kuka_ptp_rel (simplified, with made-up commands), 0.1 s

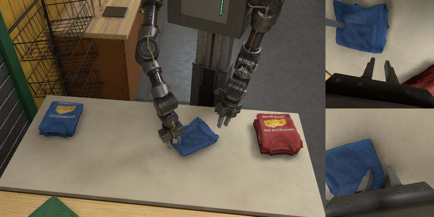R joints 59 -12 -111 38 -58 2 91, 468 23 17, -14 10 -98, 78 -60 -18, 40. L joints -14 -9 3 123 -7 -101 -127, 338 209 113, 14 -10 -98, -78 60 -17, 28. Torso joints 935. Base. Camera 1388 417 1205, -65 -32 -69, -44 90 0

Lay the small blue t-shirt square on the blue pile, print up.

R: PTP_REL {A1 -0.03, A2 -0.10, A3 0.03, A4 -0.01, A5 -0.04, A6 -0.08, A7 0.08}
R: GRIP(33.4)
